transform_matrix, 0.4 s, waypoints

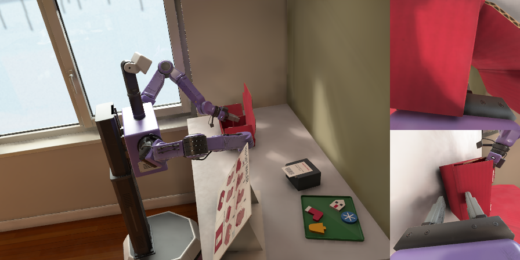R 527 -115 868, 15 82 -56, 10 55 83, 49. L 608 163 855, 85 -18 -49, 20 98 0, 6. Base. Camera 73 -1558 1825, 14 86 -49, 96 -23 -13
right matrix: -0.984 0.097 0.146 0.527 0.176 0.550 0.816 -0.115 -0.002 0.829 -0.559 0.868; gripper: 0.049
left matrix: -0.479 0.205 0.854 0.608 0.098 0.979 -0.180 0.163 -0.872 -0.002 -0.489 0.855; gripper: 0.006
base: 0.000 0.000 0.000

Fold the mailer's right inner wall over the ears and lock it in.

right matrix: -0.984 0.155 0.087 0.537 0.178 0.841 0.511 -0.065 0.006 0.518 -0.855 0.878; gripper: 0.042
left matrix: -0.465 0.200 0.862 0.609 0.090 0.980 -0.178 0.165 -0.881 -0.005 -0.474 0.848; gripper: 0.000
